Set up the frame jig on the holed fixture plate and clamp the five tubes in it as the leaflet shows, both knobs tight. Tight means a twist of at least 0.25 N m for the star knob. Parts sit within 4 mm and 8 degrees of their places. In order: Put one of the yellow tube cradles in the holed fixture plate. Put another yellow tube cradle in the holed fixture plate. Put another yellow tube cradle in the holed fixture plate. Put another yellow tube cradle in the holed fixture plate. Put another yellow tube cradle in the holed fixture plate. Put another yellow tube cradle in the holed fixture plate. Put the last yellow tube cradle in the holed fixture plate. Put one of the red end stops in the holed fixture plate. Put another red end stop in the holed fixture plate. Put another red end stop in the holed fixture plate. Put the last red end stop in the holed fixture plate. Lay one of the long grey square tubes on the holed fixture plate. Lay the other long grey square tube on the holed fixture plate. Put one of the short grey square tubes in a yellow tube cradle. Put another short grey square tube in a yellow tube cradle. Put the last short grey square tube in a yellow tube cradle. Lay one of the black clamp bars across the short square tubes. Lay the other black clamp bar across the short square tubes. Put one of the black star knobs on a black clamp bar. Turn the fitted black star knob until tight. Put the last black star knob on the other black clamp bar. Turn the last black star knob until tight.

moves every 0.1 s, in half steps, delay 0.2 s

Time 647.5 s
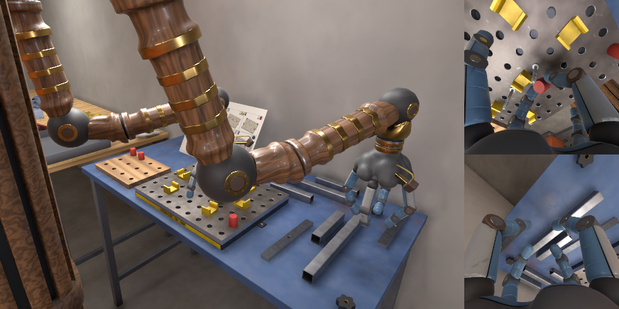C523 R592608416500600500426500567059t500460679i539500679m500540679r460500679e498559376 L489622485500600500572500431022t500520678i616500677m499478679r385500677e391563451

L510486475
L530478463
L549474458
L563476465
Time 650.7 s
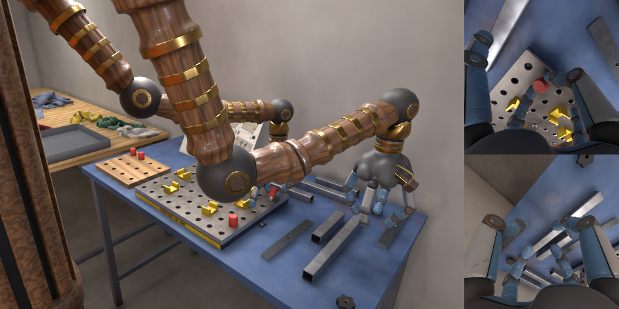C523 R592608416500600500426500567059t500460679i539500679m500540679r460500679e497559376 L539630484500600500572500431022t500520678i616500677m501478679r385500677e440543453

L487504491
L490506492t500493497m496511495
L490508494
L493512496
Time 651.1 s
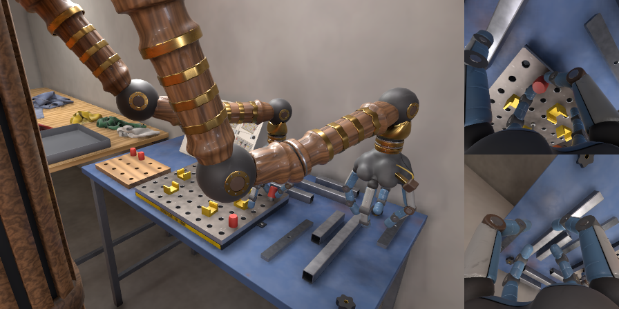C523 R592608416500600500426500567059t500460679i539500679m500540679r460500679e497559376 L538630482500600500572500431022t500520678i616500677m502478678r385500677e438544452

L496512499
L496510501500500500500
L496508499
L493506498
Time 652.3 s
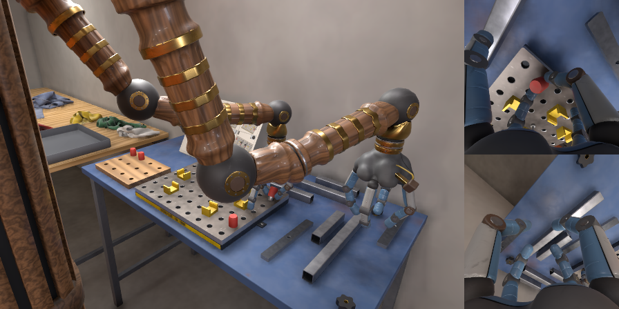C523 R592608416500600500426500567059t500460679i539500679m500540679r460500679e497559376 L538631483500600500572500431023t500520678i616500677m499478679r385500677e438544452

L510478547
L512492571
L515496581500500500500
L514500579
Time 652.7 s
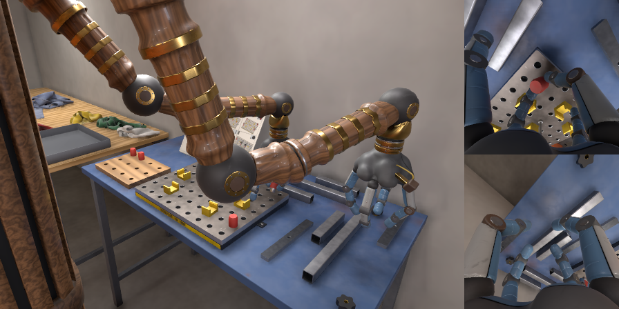C523 R592608416500600500426500567059t500460679i539500679m500540679r460500679e497559376 L540626491500600500572500431023t500520679i616500677m499478679r385500677e441542455

L511516559
L506530538
L500530516
L497522503
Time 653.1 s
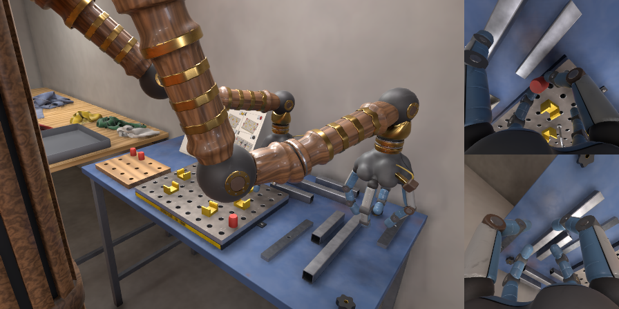C523 R592608416500600500426500567059t500460679i539500679m500540679r460500679e497559376 L544630506499600499572500431023t500520679i616500677m499478679r385500677e450533465

L492512494
L490500492
L487496491
L487496491
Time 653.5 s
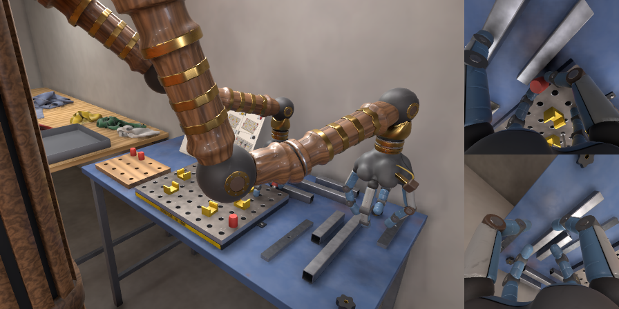C523 R592608416500600500426500567059t500460679i539500679m500540679r460500679e497559376 L544635507499600500572500431023t500520679i616500677m499478679r385500677e453529469

L489496490
L487496491
L489494490
L492496492
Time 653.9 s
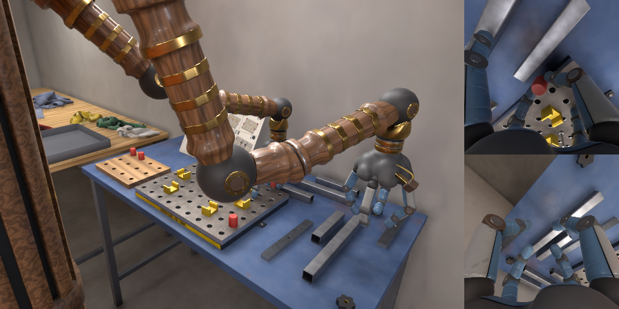C523 R592608416500600500426500567059t500460679i539500679m500540679r460500679e497559376 L542634505500600500572500431023t500520679i616500677m500478679r385500677e450533466

L492498494
L492496494
L493496496
L495492497
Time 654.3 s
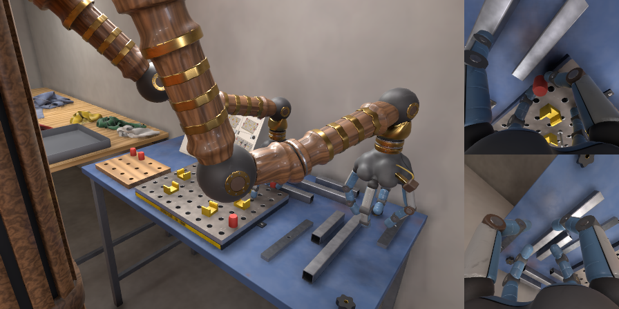C523 R592608416500600500426500567059t500460679i539500679m500540679r460500679e497559376 L541634505500600500572500431023t500520679i616500677m500478679r385500677e448535465

L496480499
L497470497
L497464488
L493464475
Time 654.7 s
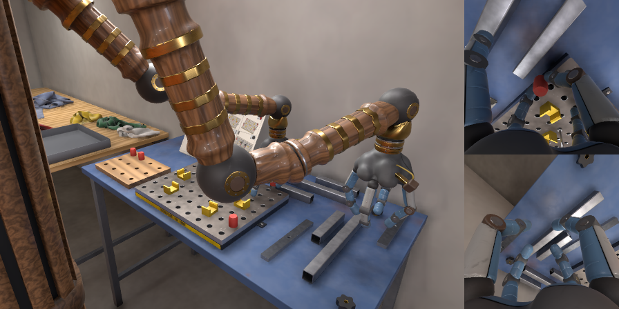C523 R592608416500600500426500567059t500460679i539500679m500540679r460500679e497559376 L541631505500600500572500431023t500520679i616500677m500478679r385500677e448535464

L487476452
L480492431
L478498423
L480500424
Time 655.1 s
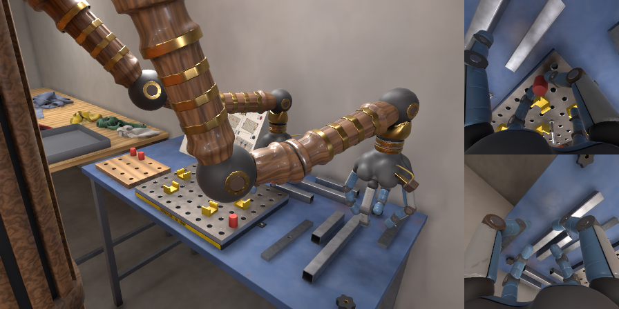C523 R592608416500600500426500567059t500460679i539500679m500540679r460500679e497559376 L540626496500600500572500431023t500520679i616500677m500478679r385500677e444539460

L486508446
L490516468
L495510487
L495502497t500492496m501511495
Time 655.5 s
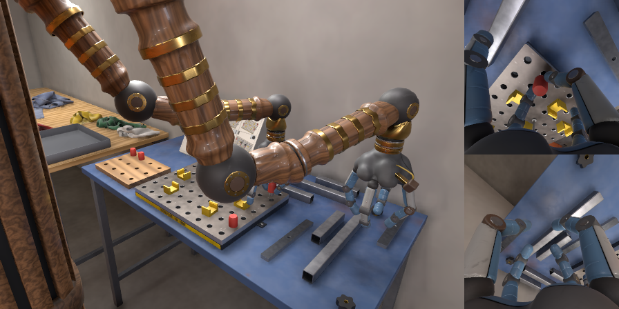C523 R592608416500600500426500567059t500460679i539500679m500540679r460500679e497559376 L537627482500600500572500431023t500520679i616500677m500478679r385500677e437545452

hold
hold
hold
hold
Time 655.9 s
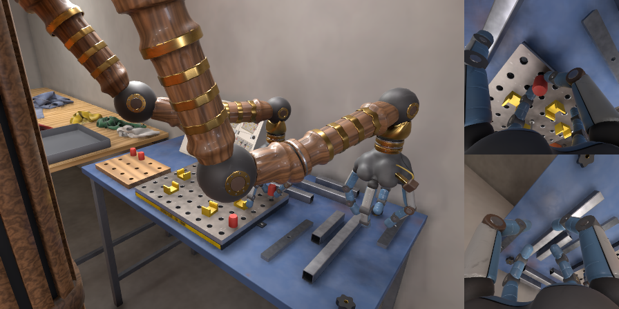C523 R592608416500600500426500567059t500460679i539500679m500540679r460500679e497559376 L536629481500600500572500431023t500520679i616500677m500478679r385500677e437545451

hold
L496496501
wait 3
L498500501
L500504500
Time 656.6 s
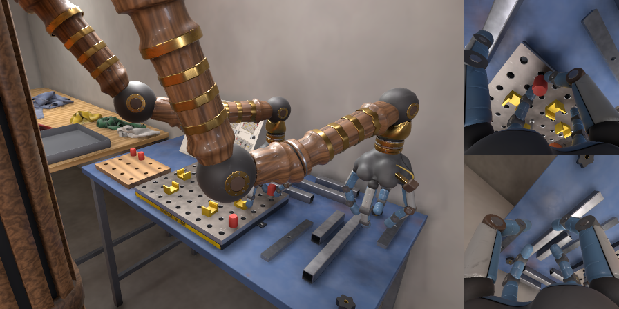C523 R592608416500600500426500567059t500460679i539500679m500540679r460500679e497559376 L536628481500600500572500431023t500520679i616500677m500478679r385500677e436545451

L500504500
L498504501
L498504501
L496504501
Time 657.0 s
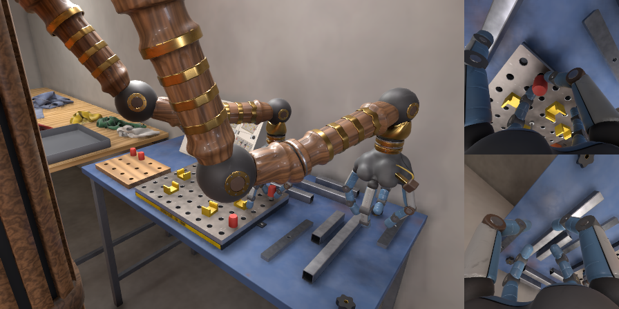C523 R592608416500600500426500567059t500460679i539500679m500540679r460500679e497559376 L537630481499600500572500431023t500520679i616500677m500478679r385500677e437545452

L496502499
L495502497
L495504497
L495504497
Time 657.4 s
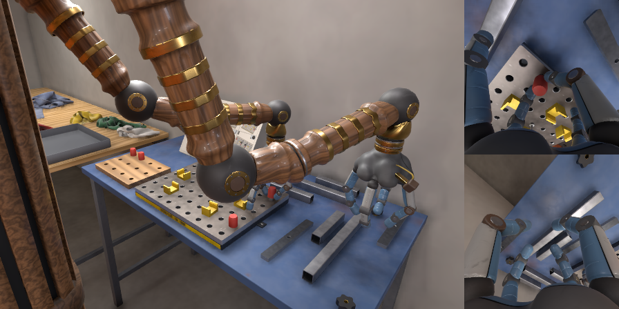C523 R592608416500600500426500567059t500460679i539500679m500540679r460500679e497559376 L536631481500600500572500431023t500520679i616500677m500478679r385500677e437545452

L498504499
L498504499
L498502499
L496502499
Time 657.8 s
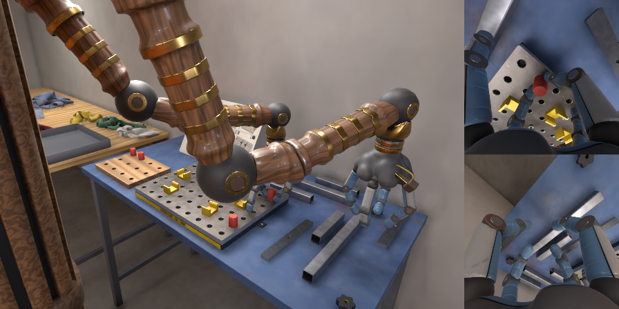C523 R592608416500600500426500567059t500460679i539500679m500540679r460500679e497559376 L536633481500600500572500431023t500520679i616500677m501478679r385500677e437545452

hold
Lm498510495
hold
hold
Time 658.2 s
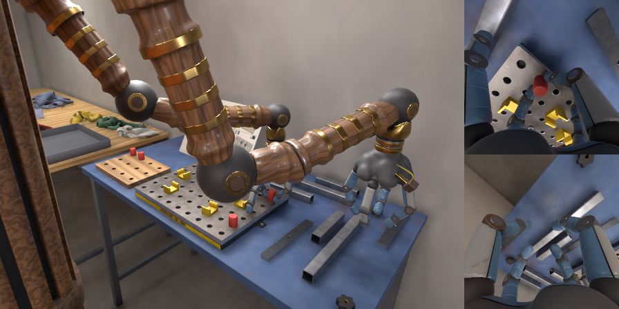C523 R592608416500600500426500567059t500460679i539500679m500540679r460500679e497559376 L536634481500600500572500431023t500520679i616500677m501478679r385500677e437545452

Lt500496498m499505498
Lt500499500m501500500
Lt500501500m500499500
Lt500502500m500498500
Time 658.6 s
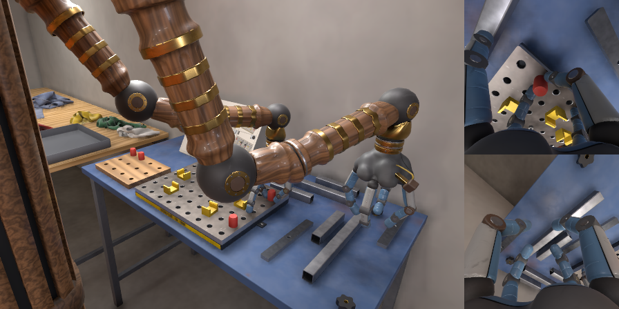C523 R592608416500600500426500567059t500460679i539500679m500540679r460500679e497559376 L536634481500600500572500431023t500521679i616500677m501478679r385500677e437545452

L498500501t500502500m500498500
Lt500503500i502500499m500497500r498500499
Lt500510500i515500492m500491500r486500493
Lt500511500i519500489m500490500r483500491
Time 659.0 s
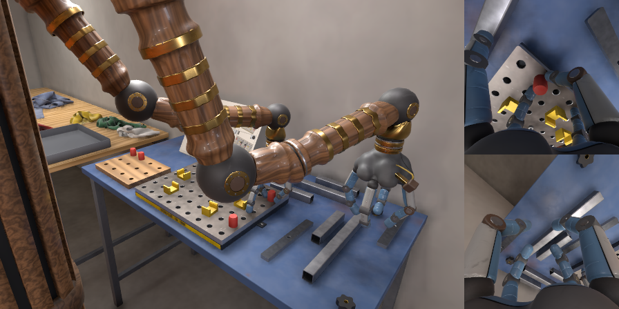C523 R592608416500600500426500567059t500460679i539500679m500540679r460500679e497559376 L536634481500600500572500431027t500522679i616500677m501476679r385500677e437545452

Lt500507500i519500488m499490500r479500488
Lt500501500i516500489m499493500r486500491
L496494499i512500491r488500491
L496486499m500499501r493500494
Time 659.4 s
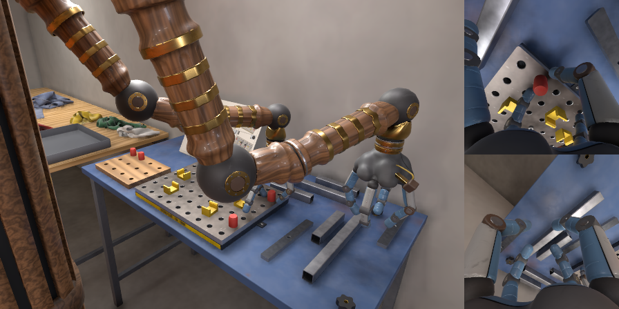C523 R592608416500600500426500567059t500460679i539500679m500540679r460500679e497559376 L536634481500600500572500431046t500533679i635500666m500467678r364500666e438545452

L498474501i503500497m500503501r495500495
L498462501m500504500r497500497
L496450499m500504500
L496438499i501500499
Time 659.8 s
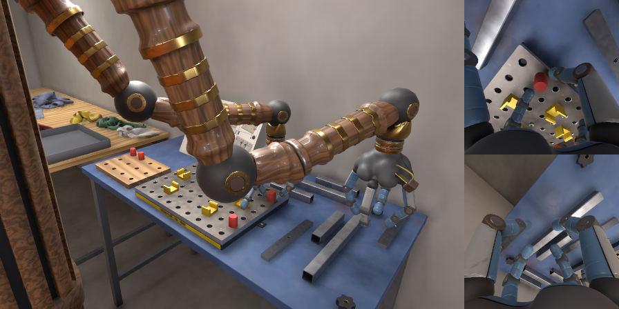C523 R592608416500600500426500567059t500460679i539500679m500540679r460500679e497559376 L536630481500600500572500431046t500532679i645500659m500466679r356500659e437545452

L498434499
L498438501
L498454501
L498478499
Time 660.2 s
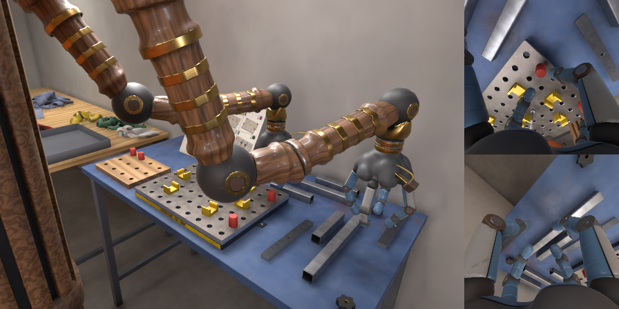C523 R592608416500600500426500567059t500460679i539500679m500540679r460500679e497559376 L536617481500600500572500431044t500532679i645500658m500469679r355500658e436546451

hold
hold
hold
Lt500504501i499500501m500496501r501500501
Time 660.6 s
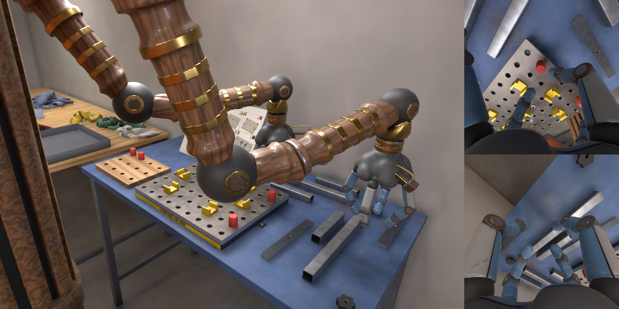C523 R592608416500600500426500567059t500460679i539500679m500540679r460500679e497559376 L536612481500600500572500431043t500532679i645500658m500469679r354500658e436546450

Lt500522507i491500508m500477506r509500508
Lt500548507i478500515m500449506r522500515
Lt500559501i469500518m500438500r531500518
Lt500552494i473500514m500444494r527500514
Lt500532493
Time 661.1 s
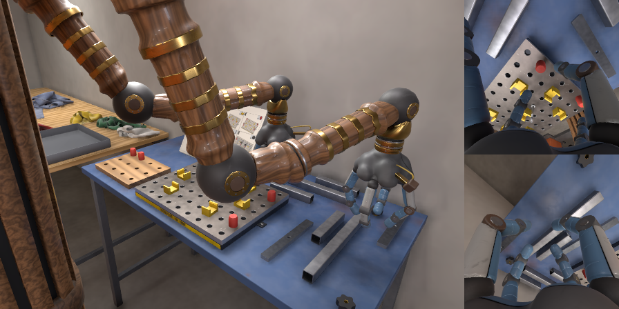C523 R592608416500600500426500567059t500460679i539500679m500540679r460500679e497559376 L536612481500600500572500431090t500556686i637500665m500446685r363500665e436546450

hold
Lt500506498
Lt500502499i499500500
hold
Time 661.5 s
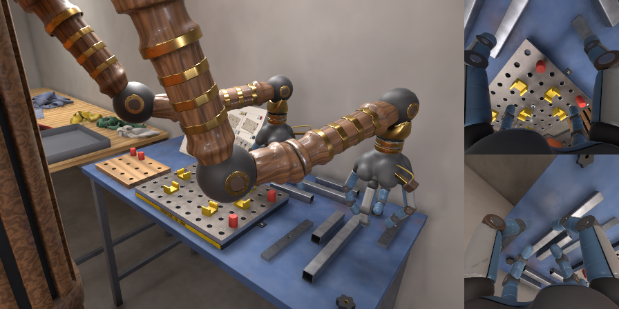C523 R592608416500600500426500567059t500460679i539500679m500540679r460500679e497559376 L536612481500600500572500431196t500608680i611500679m500392680r389500679e436546450

L489498505500502500500t500489500i494500500m500505500r506500500
L475500515500504500500t500487500i489500500m500511500r512500500
L458502527500506500500t500489500i489500500m500511500r511500500
L445504537500508500500t500493499i490500499m500510499r511500499
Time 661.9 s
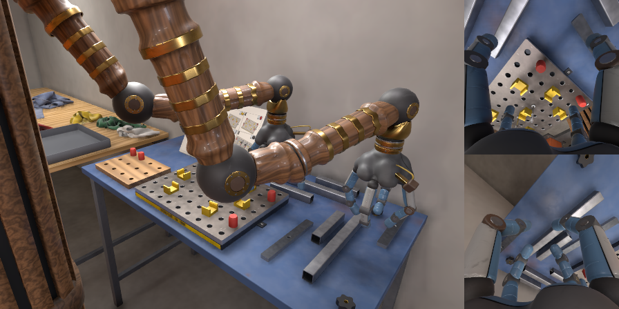C523 R592608416500600500426500567059t500460679i539500679m500540679r460500679e497559376 L536612481500600500572500430196t500607679i608500679m500392679r392500679e436546451

L438506541500510500500t500495500i489500500m500510499r511500500
L436504541500510500500t500496500i489500500m500510500r511500500
L436504541500508500500t500494500i488500500m500511500r512500500
L436506541500508500500t500493500i489500500m500512500r512500500
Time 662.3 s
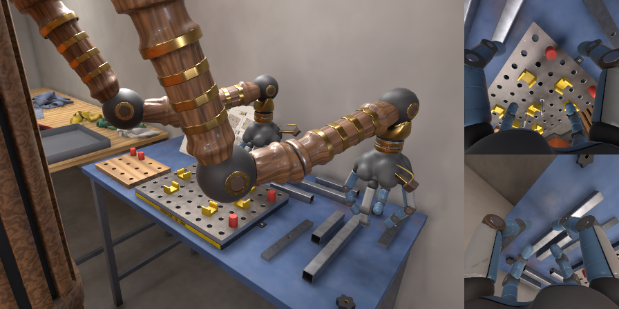C523 R592608416500600500426500567059t500460679i539500679m500540679r460500679e497559376 L525613489500600500567500426167t500594679i593500679m500407679r407500679e427551453

L438506541501510502500t500492500i489500500m500511500r512500500
L436504541501510502500t500492500i488500500m500512500r512500500
L436504541500508500500t500492500i488500500m500512500r512500500
L436504541500508500500t500491500i488500500m500512500r512500500
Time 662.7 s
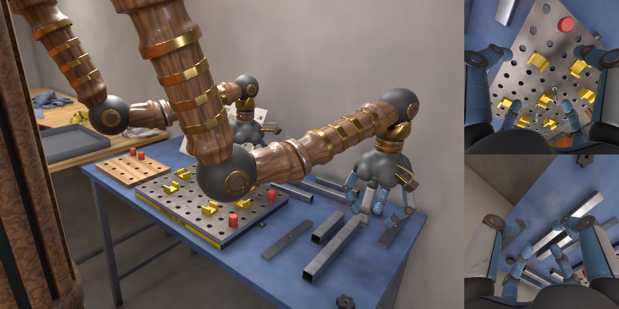C523 R592608416500600500426500567059t500460679i539500679m500540679r460500679e498559376 L511615498500600500561500421146t500586679i579500679m500421679r422500679e417556455

L436504541501510502500t500491500i488500500m500512500r512500500
L438506541501510502500t500491500i488500500m500512500r512500500
L438506541500510500500t500489500i488500500m500512500r512500500
L436504541500508500500t500488500i488500500m500512500r512500500
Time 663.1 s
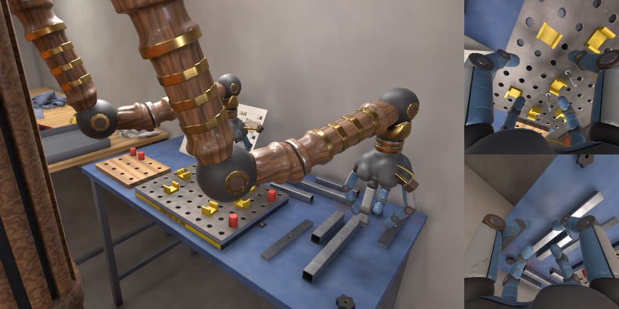C523 R592608416500600500426500567059t500460679i539500679m500540679r460500679e498559376 L498616507500600500555500417120t500575679i565500679m500435679r436500679e407559456

L436504541500508500500t500488500i487500500m500513500r512500500
L438506541500510500500t500488500i487500500m500513500r512500500
L436506541501510502500t500488500i487500500m500513500r512500500
L436504541501508502500t500488500i487500500m500513500r513500500
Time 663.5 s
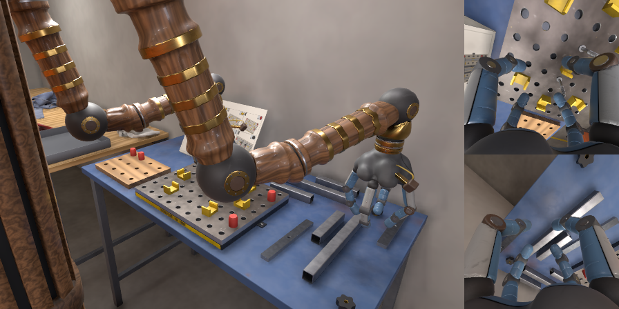C523 R592608416500600500426500567059t500460679i539500679m500540679r460500679e498559376 L482617518500600500548500412088t500559679i548500679m500452679r452500679e397562457

L438504539500508500500t500488500i489500500m500512500r511500500
L438504541500510500500t500488500i494500500m500506500r506500500
L436506541500510500500t500488500i496500500m500504500r504500500
L436506541500510500500t500499500i496500499m500504499r503500499
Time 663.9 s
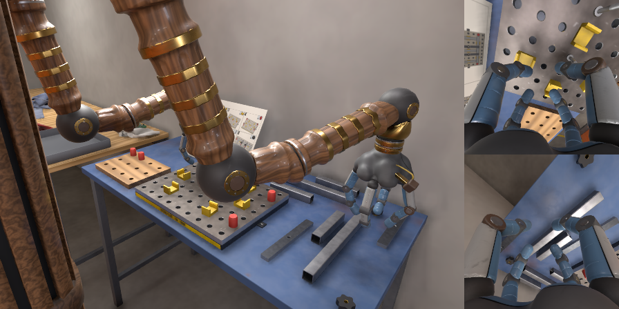C523 R592608416500600500426500567059t500460679i539500679m500540679r460500679e498559376 L469618527500600500542500409057t500543679i534500679m500466679r466500679e391563458

L436504541500510500500t500497498i492500497m500508497r508500497
L436504541501508502500t500495500i499500500m500501500r501500500
L438506541501508502500t500496499i498500499m500502499r502500499
L438506541502510499500t500496499i495500498m500505498r505500498
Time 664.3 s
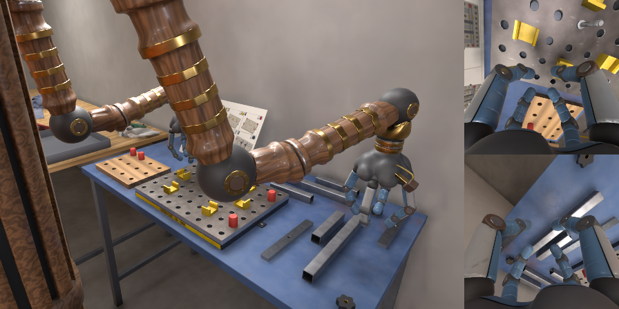C523 R592608416500600500426500567059t500460679i539500679m500540679r460500679e498559376 L457620535500600499535499406047t500537679i529500678m500471678r471500678e388563458

L436504539502510499500t500498501i503500501m500498501r498500501
L438504539500510500500t500499501
L438504541500510500500m500495502
L438506541501508502500
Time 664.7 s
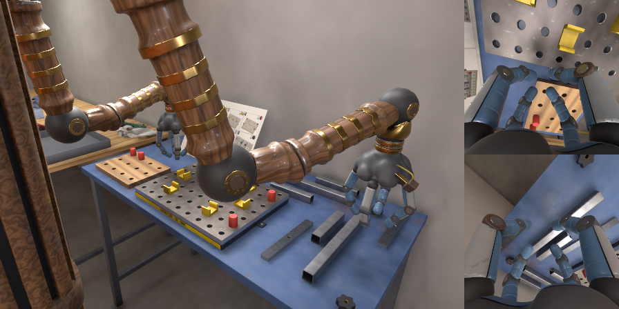C523 R592608416500600500426500567059t500460679i539500679m500540679r460500679e498559376 L442621546500600500527500404039t500531679i527500678m500473678r473500678e385563459

L438506541502508501500
L438504541502510499500
L436504541500510500500
L436504541500508500500
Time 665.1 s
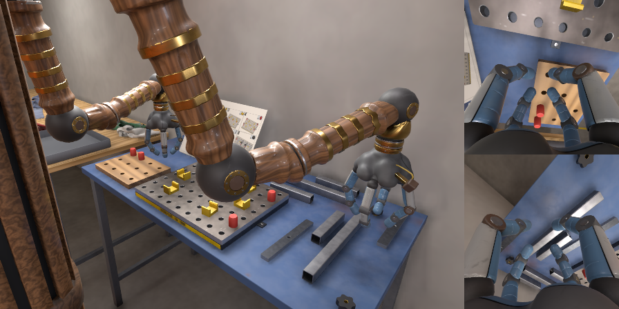C523 R592608416500600500426500567059t500460679i539500679m500540679r460500679e498559376 L428623555500600500520500402042t500531679i531500679m500470679r470500679e384563461

L438504539502508501500
L438504539502510501500
L438504539500510500500e521494524
L440504540500510500500
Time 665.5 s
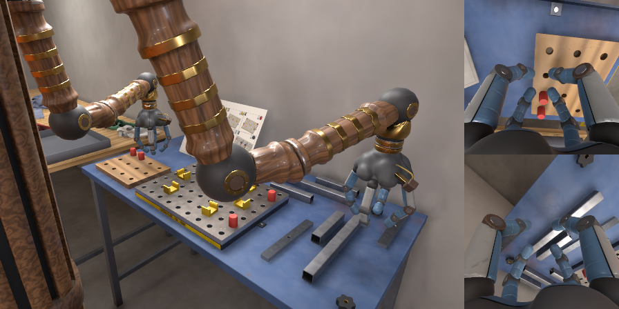C523 R592608416500600500426500567059t500460679i539500679m500540679r460500679e498559376 L416624563500600500514500401042t500531679i531500679m500470679r470500679e385563464

L447504536502508501500
L456502528502506501500
L471500516
hold
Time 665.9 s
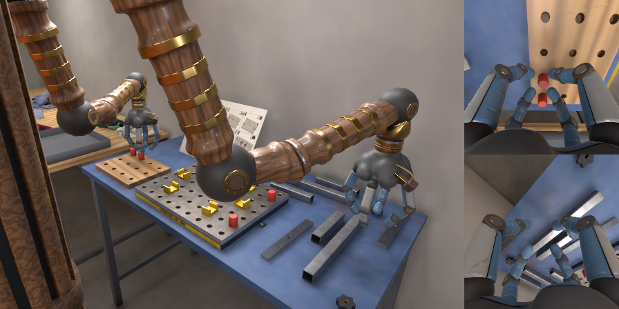C523 R592608416500600500426500567059t500460679i539500679m500540679r460500679e498559376 L403625572501600500506500400042t500531679i531500679m500470679r470500679e388562469

hold
hold
hold
hold
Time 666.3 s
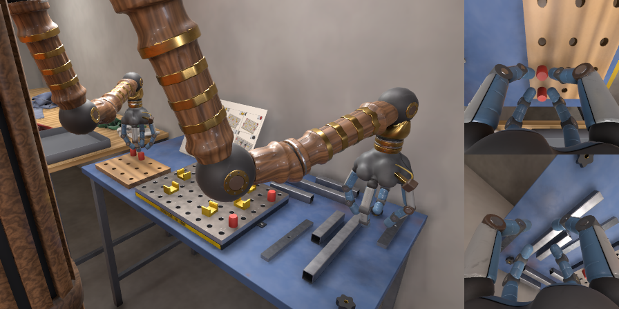C523 R592608416500600500426500567059t500460679i539500679m500540679r460500679e498559376 L400625574500600500505500400042t500531679i531500679m500469679r470500679e389561471

L500500500
hold
hold
hold
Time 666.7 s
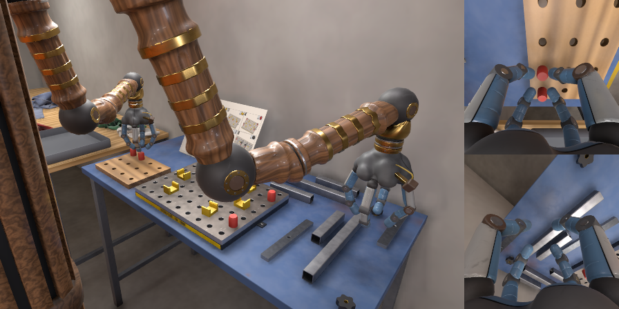C523 R592608416500600500426500567059t500460679i539500679m500540679r460500679e498559376 L400625574500600500505500400042t500531679i531500679m500469679r470500679e389561471

L499512496
L497526495
L497532497
L497532497
L498530499
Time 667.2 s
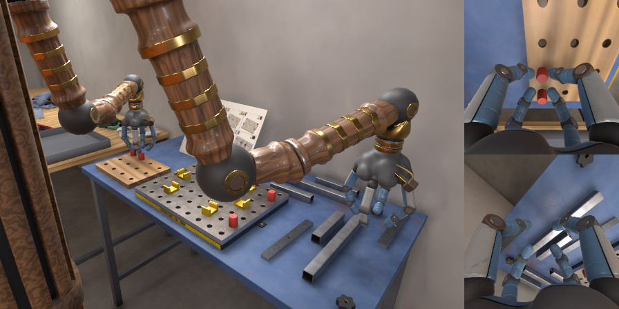C523 R592608416500600500426500567059t500460679i539500679m500540679r460500679e498559376 L400629574500600500505500400042t500531679i531500679m500469679r470500679e388561470

L498526499
L499514498
hold
hold
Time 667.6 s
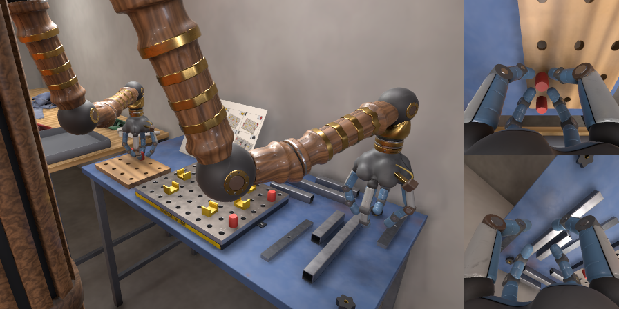C523 R592608416500600500426500567059t500460679i539500679m500540679r460500679e498559376 L400635574500600500505500400042t500531679i531500679m500469679r470500679e388561470

Lt500497500i497500500m500503500r503500500
L498500499t500495500i494500500m500506500r505500500
Lt500495500r505500500
Lt500495500i494500500m500506500r506500500
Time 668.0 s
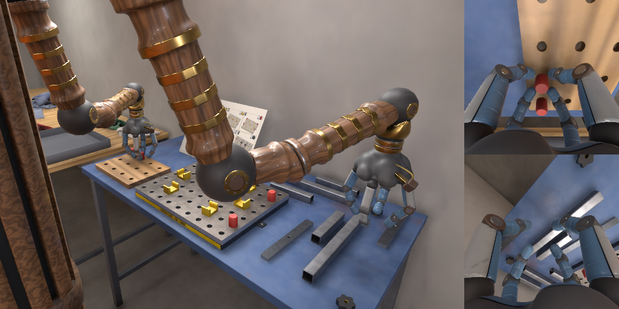C523 R592608416500600500426500567059t500460679i539500679m500540679r460500679e498559376 L400636574500600500505500400039t500530679i530500679m500471679r471500679e388561470

Lt500495500i494500500m500506500r506500500
Lt500495500i494500500m500506500r506500500
Lt500495500i494500499m500502499r503500499
Lt500498499i496500498m500505498r504500498
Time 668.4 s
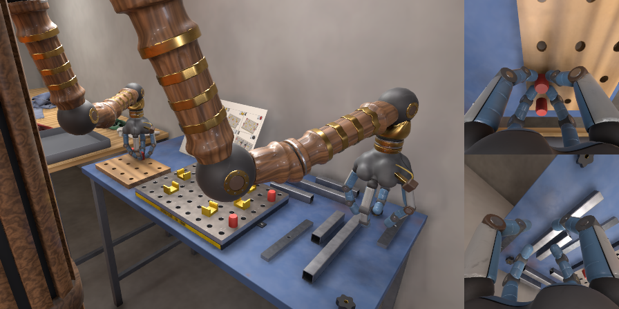C523 R592608416500600500426500567059t500460679i539500679m500540679r460500679e498559376 L400636574500600500505500400026t500523679i523500680m500477680r477500680e388561470

Lt500495496i490500494m500511494r510500494
Lt500492495i486500492m500516492r515500492
L498496499t500494497i489500494m500512494r512500494
R498498499 L498482499t500494497
L499468498
